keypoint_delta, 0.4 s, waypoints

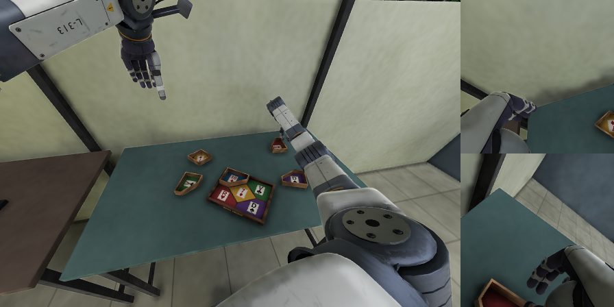R 309 502 697, -2 100 0, 99 2 11, 16, tips 15 32 124, 24 62 126, 6 62 126, -10 40 66, -21 39 59. L -210 152 452, 0 100 0, 54 0 -84, 96, tips 15 12 123, 21 -106 124, 4 -106 125, -13 -107 122, -28 -104 102. Base. Camera 562, 0 66 75, 100 0 0

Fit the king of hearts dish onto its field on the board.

R501534499494499500503500501t500500500i500501500r500500499l500500500 L500500500
